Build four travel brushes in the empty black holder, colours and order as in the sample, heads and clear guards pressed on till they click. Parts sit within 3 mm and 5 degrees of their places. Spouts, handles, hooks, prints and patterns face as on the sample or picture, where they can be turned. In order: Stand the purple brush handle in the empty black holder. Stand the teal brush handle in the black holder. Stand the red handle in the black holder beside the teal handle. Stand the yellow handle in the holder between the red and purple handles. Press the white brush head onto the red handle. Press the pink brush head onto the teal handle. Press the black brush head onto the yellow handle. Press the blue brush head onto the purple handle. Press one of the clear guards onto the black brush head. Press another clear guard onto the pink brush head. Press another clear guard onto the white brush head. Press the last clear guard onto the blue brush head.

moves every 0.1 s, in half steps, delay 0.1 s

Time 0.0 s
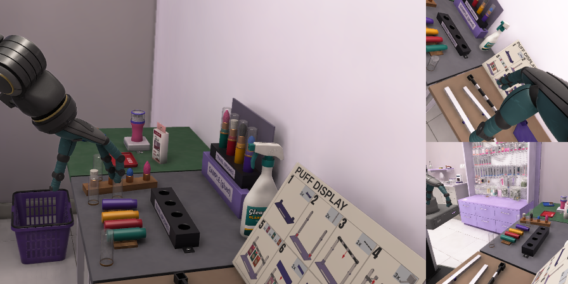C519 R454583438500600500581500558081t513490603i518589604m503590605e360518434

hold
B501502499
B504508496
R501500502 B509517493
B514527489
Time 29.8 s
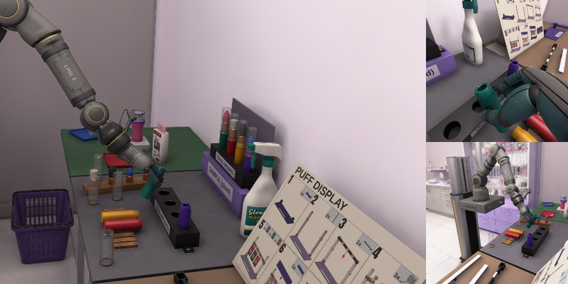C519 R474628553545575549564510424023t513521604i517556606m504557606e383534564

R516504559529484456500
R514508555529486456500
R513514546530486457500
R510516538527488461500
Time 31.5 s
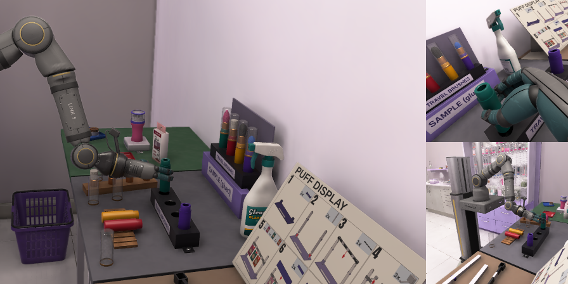C519 R478630568559536572577500436023t513521604i517556606m504557606e394549568

R500520500
R500526500
R499530498
R500534500
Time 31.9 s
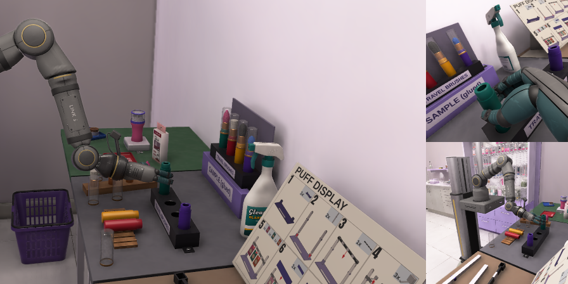C519 R478634568559537572577501436023t513521604i517556606m504557606e395552568

R500534500
R500530500
R502522499
hold
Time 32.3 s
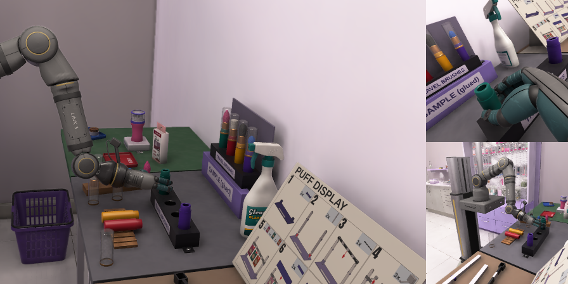C519 R478639568559537572577501436023t513521604i517556606m504557606e397556568

hold
hold
R499502498
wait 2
R500500500t500509498i500494498m499497499
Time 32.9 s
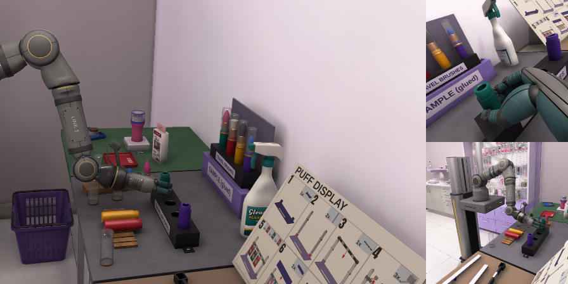C519 R478640568559537572577501436023t513520605i518556606m504557606e398556568

Rt500503500i500498500m500499500
Rt500499500i500501500m500501500
Rt500499500i500501500m501502500
Rt500499500i500502500m500502500
R501496497t500498500i500502500m500503500
R494484490t500495500i500506500m500505500
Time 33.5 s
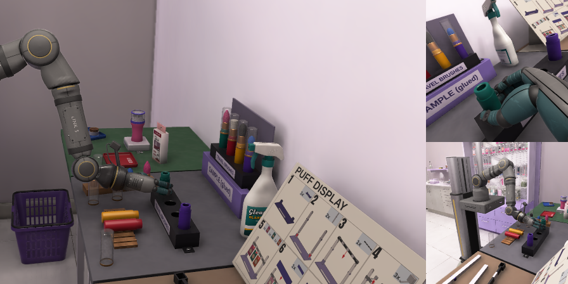C519 R478640568559537572577501436027t513518605i518558606m504559606e398556568

R488470481498502501500t500497500
R482458476494504509500i500503499
R480454472489506516500t499501499m500500499
R480458468481508526500t499501500
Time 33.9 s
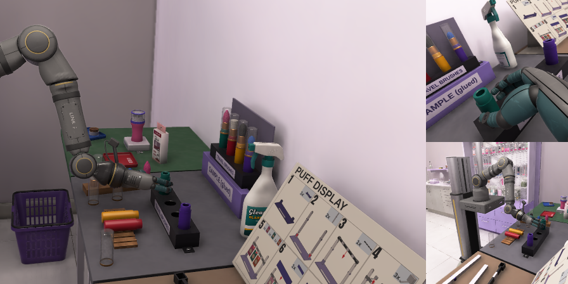C519 R476636565559539570576501435035t513515605i518563606m504563606e395550567

R479466464477510534500e451428498
R479474459474512538500
R479480456474514541500
R481486455472514542500
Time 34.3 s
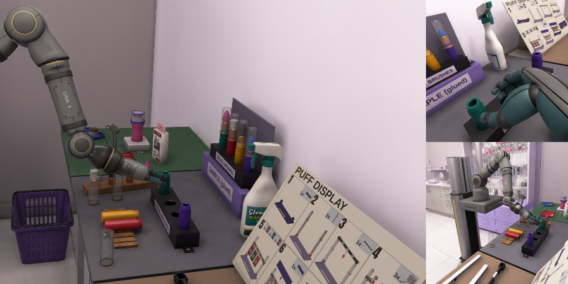C519 R473631560554557562572506431034t512516605i518563605m504562605e387539567

R483488454472514542500
R483492454471514540500
R483494454471514540500
R483498454471514540500
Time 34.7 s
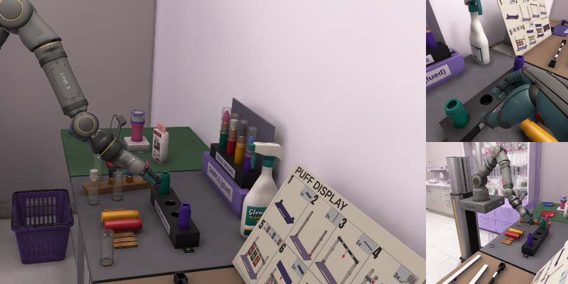C519 R470630552544576548565510425034t512516605i518563605m504562605e382534565

R484498456472516542500
R485502455470516543500
R485502455470514543500
R485506455470514543500
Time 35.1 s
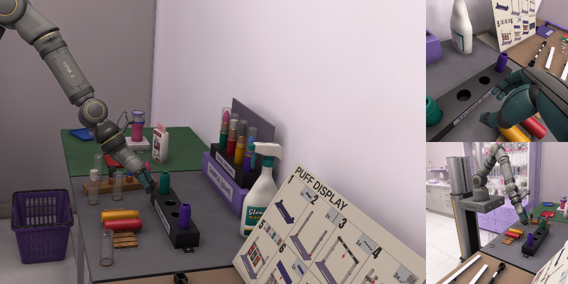C519 R466631545529590533556512418034t512516605i518563605m504562605e382532563

R486506456472514542500
R488508458472514542500
R489510460471514540500
R489512460471514540500
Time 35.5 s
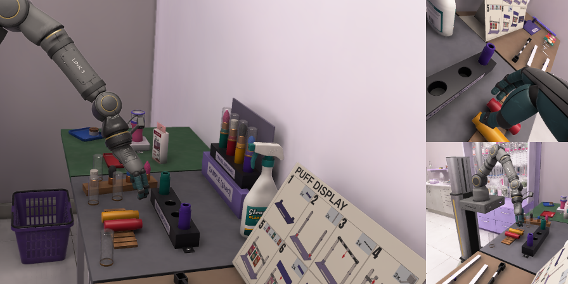C519 R464632538510598517547511412034t512516605i518563605m504562605e385535563

R488516463471514540500
R489518464472514542500
R491520468472514542500
R493520474474514538500
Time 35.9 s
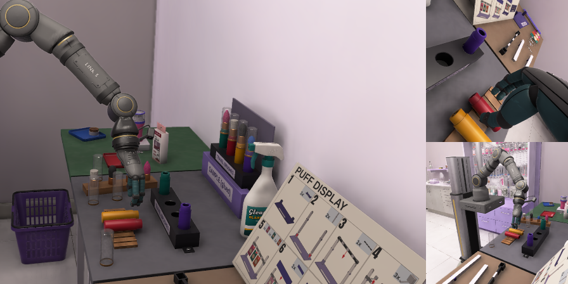C519 R461635532489599502539506408034t512516605i518563605m504562605e391542564

R496520479477512534500
R497518488481510526500
R499516491487506520500
R500510496491504513500
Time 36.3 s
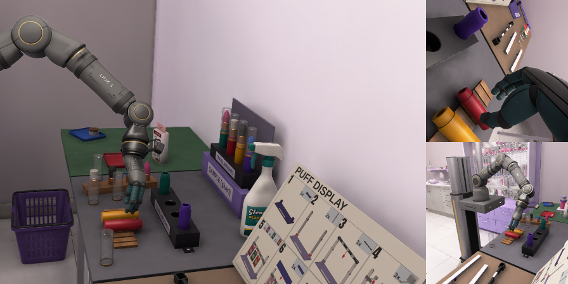C519 R460637528472596492532501405034t512516605i518563605m504562605e396551565

hold
hold
hold
hold
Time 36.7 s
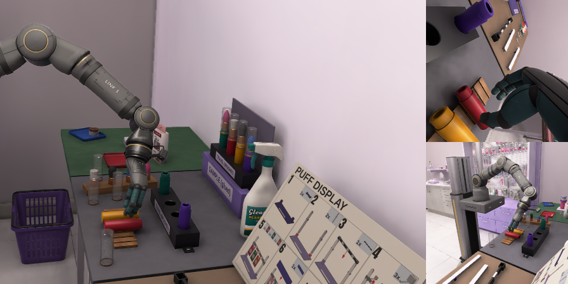C519 R460638528468594489531500405034t512516605i518563605m504562605e398553565

R500516500
R500532500
R500548500
R500554500
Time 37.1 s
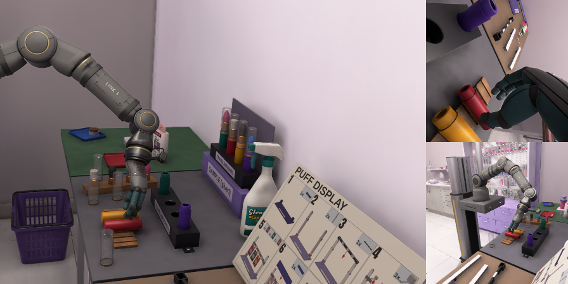C519 R460642528467594489531500405034t512516605i518563605m504562605e398555565

R500548500
R500536500
hold
hold
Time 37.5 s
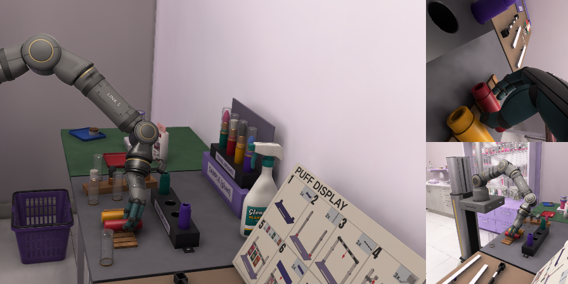C519 R460648528467594489531500405034t512516605i518563605m504562605e400559565

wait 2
Rt500503499i500498500m500498500
Rt500506499i500496500m500496500
Rt500505500i500496500m500496500
Ri500496500m500496500
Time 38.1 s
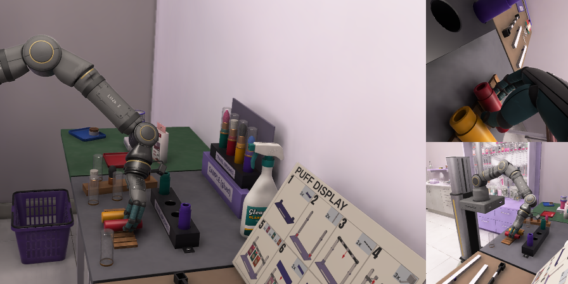C519 R460649528468594489531500405028t512520604i518560605m504560605e400559565

Rt500498500i500496500m500496500
Rt500501500i499500500m499500500
Rt501506499i500499500
Rt501511498i500497499m500499499
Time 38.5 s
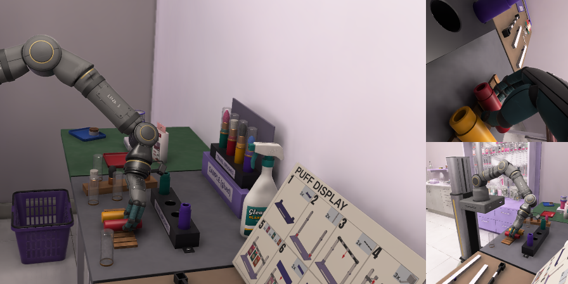C519 R460649528468594489531500405026t512519605i517558605m503558605e400559565

R500498500t501512497i500494498m500497499
R499486498502500496500
R500472500505498492500i500493499m500496499e488466493
R502460503511494484500
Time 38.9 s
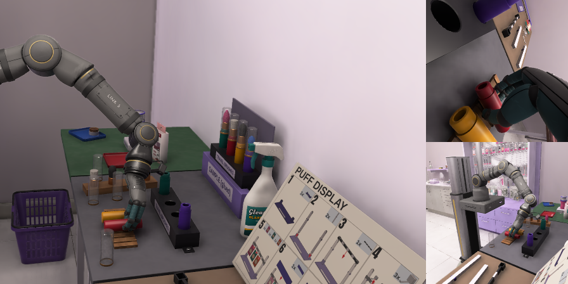C519 R460648528468594490531500405023t513522604i518558605m503558605e399558565

R505454508519490474500
R510454512525488465500
R515456519528486458500
R518460521530486457500
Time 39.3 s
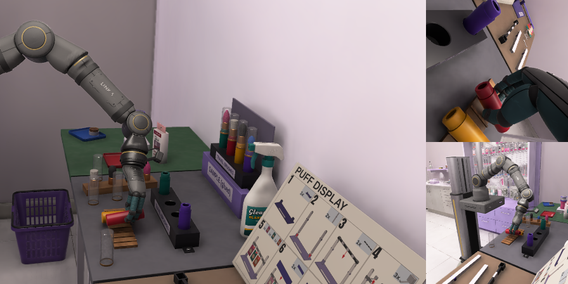C519 R461642529482598498536504407023t513522604i518558606m503558605e394546564

R522462526530486457500
R524466527530486457500
R526468529530486457500
R526472529530486457500
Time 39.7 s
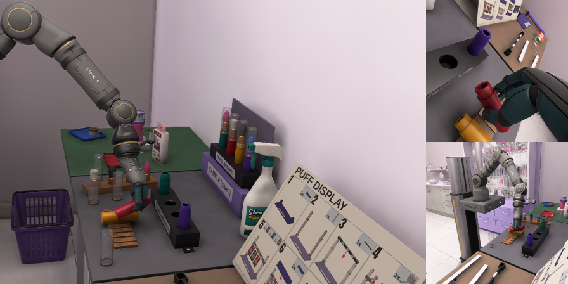C519 R465636534504599512545509411023t513522604i518558606m503558605e388538562

R526476529531486456500
R528478529531486456500
R528480529530484455500
R529482531529484456500
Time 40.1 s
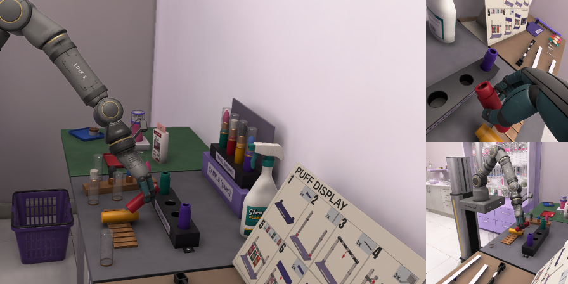C519 R470632539525592529553512416023t513522604i518558606m503558605e385534559

R528484529529484456500
R528486529530486457500
R528490529531486456500
R528492529531486456500e525522484
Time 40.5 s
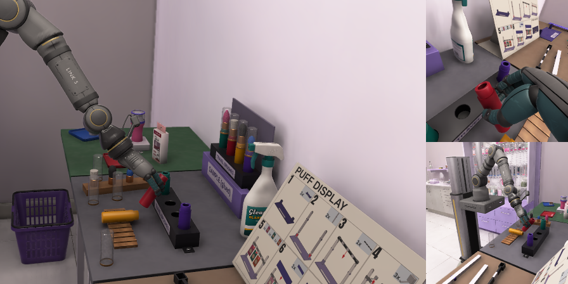C519 R475629544542579545563510423023t513522604i518558606m503558605e386534556

R527494528531484456500t500509498i499493498m501496499
R526498526531484456500
R523502525531484456500
R520508520528486458500
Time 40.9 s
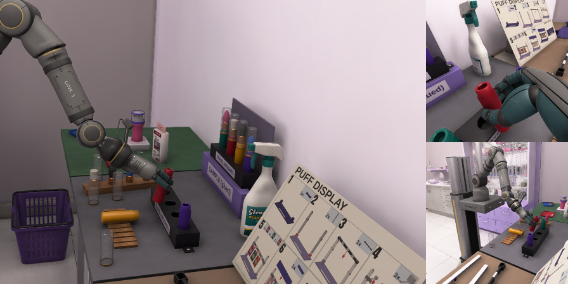C519 R480628549554559560571507430023t512522604i517557605m504558605e391539554

R518512517526488462500
R511512510520490468500
R506512506515492476500
R501508502510496486500
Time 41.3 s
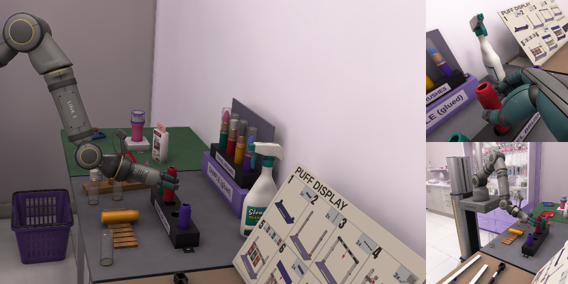C519 R483629552559539570576501435023t512522604i517557605m504558605e397547551

hold
hold
R500500500502500499500
hold
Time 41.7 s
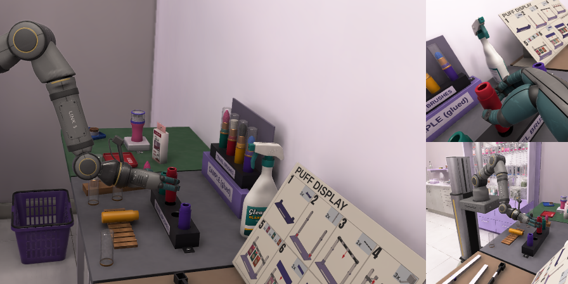C519 R483630552560534572577500436023t512522604i517557605m504558605e398549550

hold
R502500499
R502502499498500501500
R501504502495500503500
R501508502493500504500
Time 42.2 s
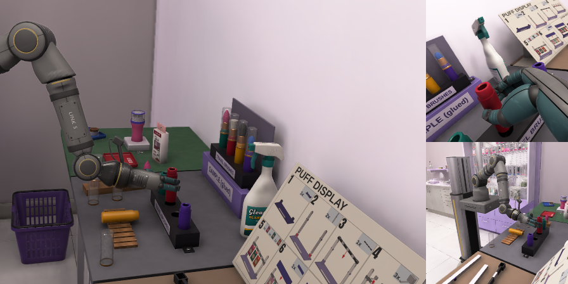C519 R483630552560535572577500436023t512522604i517557605m504558605e398549550

R500512504
R501520502
R501526502
R500530500
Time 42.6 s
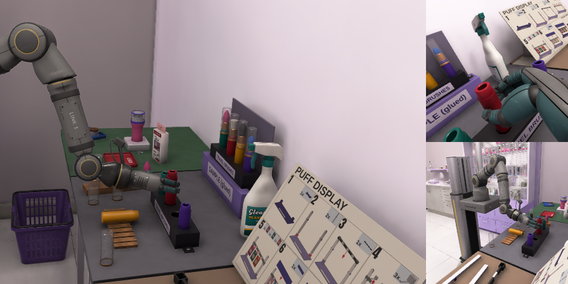C519 R483633553560537571577500436023t512522604i517557605m504558605e399550551

R500534500e513530506
R499536498
R500532500
R500524500
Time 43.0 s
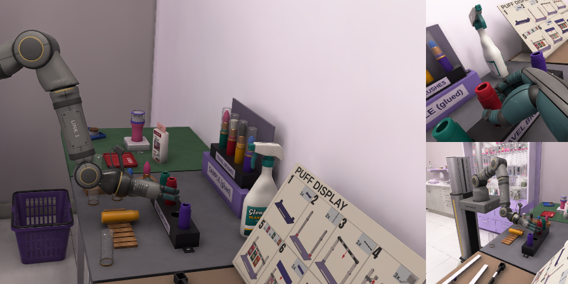C519 R483638553560537571577499436023t512522604i517557605m504558605e401555552

hold
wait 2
R500502500
hold
hold
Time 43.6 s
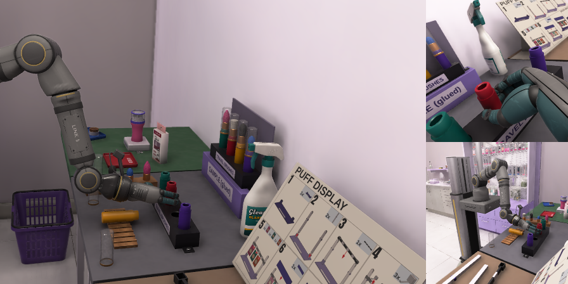C519 R483640553560537571577499436023t512522604i517557605m504558605e402556552

R500500500t500505499i500497499m500498499
Rt499500500i499500500m499500500
Rt500499500i500501500m500501500
Rt500498500i500502500m500502500
R502498499t500498500i500502500m501503500
R501496497t500497500i500503500m500503500
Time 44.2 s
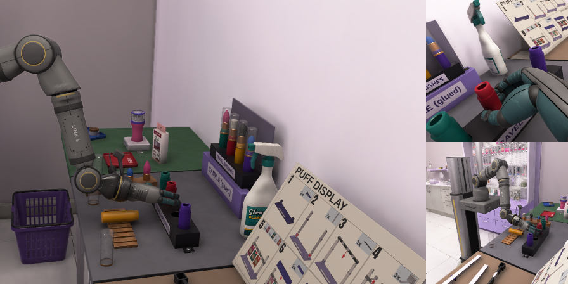C519 R483640553559537571577500436028t512519604i517560605m504560605e402556552

R495482492t500497500
R486470483498500501500
R480458477494504509500
R477454475487506518500
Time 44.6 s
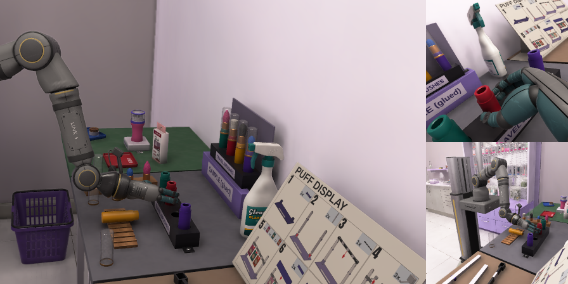C519 R481637551559538571577500436033t512517604i517562605m504562605e400553551

R473458477482510528500
R470466479477514534500
R469474482474516538500
R468480483472516542500
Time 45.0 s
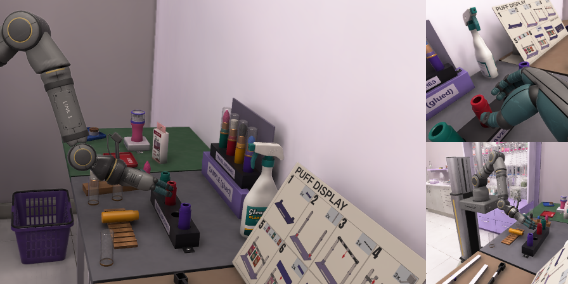C519 R477631547556555562572504431033t512516604i517562605m504562605e393541553

R469486484472516542500
R467490485472516542500
R468494487472516542500
R468496487472516542500
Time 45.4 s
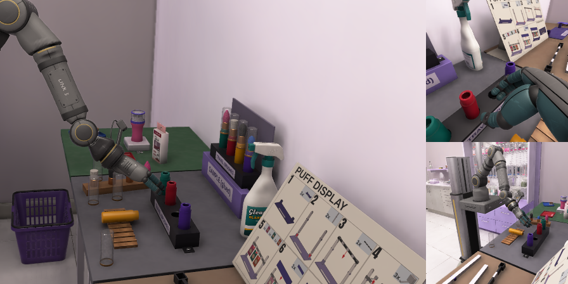C519 R472630544547574548564509424033t512516604i517562605m504562605e385534557

R469498489472516542500
R470500491472518542500
R470504491472518542500
R473506491472516542500
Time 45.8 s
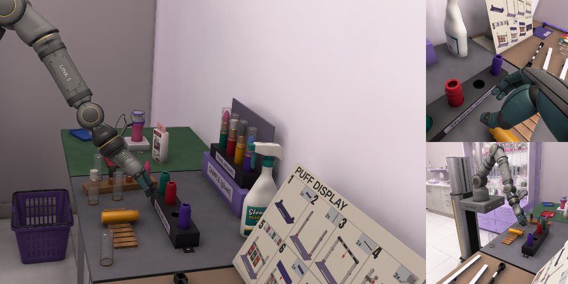C519 R466631542532589533555510417033t512516604i517562605m504562605e382533564

R473508491472516542500
R473510491472516542500
R476512492472516542500e513526532
R476514492470516543500e520532528
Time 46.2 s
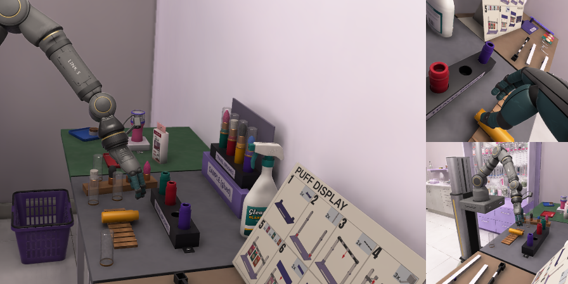C519 R462633540514598517546509412033t512516604i517562605m504562605e382536570

R479516492470516543500e527538523
R480518494471516540500
R483520496473516539500
R488522496477514534500
